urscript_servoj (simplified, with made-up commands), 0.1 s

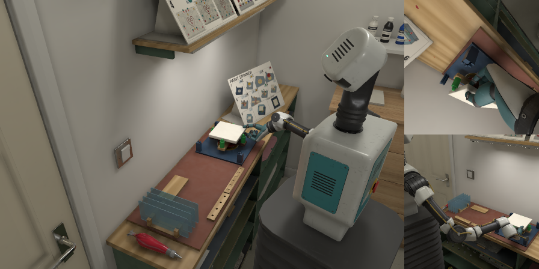R joints 15 39 74 72 -46 141, 587 -467 101, 96 29 4, 2 7 -100, 7, tips 15 32 123, 16 63 124, 7 45 62, -10 43 56, -22 41 51. Torso joints 443. Base. Camera -187 728 970, 56 -63 -54, -75 -66 -1
servoj([0.2648, 0.6853, 1.2901, 1.2492, -0.8080, 2.4687])
rq_move(238)
set_thumb([0.015, 0.032, 0.123])
set_index([0.016, 0.063, 0.124])
set_middle([0.007, 0.045, 0.062])
set_ring([-0.010, 0.043, 0.056])
set_little([-0.022, 0.041, 0.051])
set_torso([0.443])
set_base([0.000, 0.000, 0.0000])

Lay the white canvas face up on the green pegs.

servoj([0.2656, 0.6846, 1.2893, 1.2487, -0.8086, 2.4687])
rq_move(231)
set_thumb([0.015, 0.031, 0.123])
set_index([0.016, 0.065, 0.124])
set_ring([-0.010, 0.044, 0.055])
set_little([-0.021, 0.041, 0.051])
set_base([0.000, 0.000, -0.0001])
